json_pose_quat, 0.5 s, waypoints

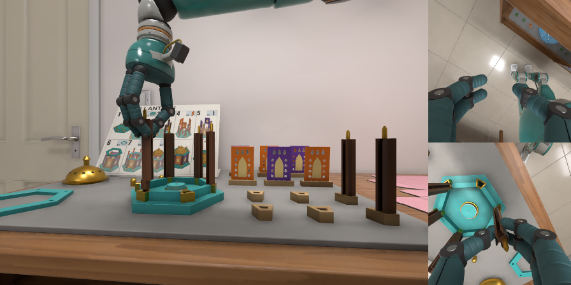R 524 -68 148, -2 9 -100, -50 86 9, 1, tips 0 -10 144, 12 9 146, -12 9 147. L 327 324 235, 0 0 -100, 0 -100 0, 35, tips 0 27 145, 12 -25 146, -12 -25 146. Base. Head -25 0. Camera 180 -38 123, 91 -42 0, -42 -91 0
{"right": {"position": [0.524, -0.068, 0.148], "rotation": [0.001, -0.261, 0.964, 0.045], "gripper": 0.001, "thumb": [0.000, -0.010, 0.144], "index": [0.012, 0.009, 0.146], "middle": [-0.012, 0.009, 0.147]}, "left": {"position": [0.327, 0.324, 0.235], "rotation": [0.000, 1.000, 0.000, 0.000], "gripper": 0.035, "thumb": [0.000, 0.027, 0.145], "index": [0.012, -0.025, 0.146], "middle": [-0.012, -0.025, 0.146]}, "base": [0.000, 0.000, 0.000], "head": [-0.430, 0.000]}

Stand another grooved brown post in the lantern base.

{"right": {"position": [0.524, -0.067, 0.136], "rotation": [0.000, -0.264, 0.963, 0.050], "gripper": 0.000, "thumb": [0.000, 0.015, 0.130], "index": [0.012, -0.013, 0.135], "middle": [-0.012, -0.014, 0.135]}, "left": {"gripper": 0.036, "index": [0.012, -0.026, 0.146], "middle": [-0.012, -0.026, 0.146]}}
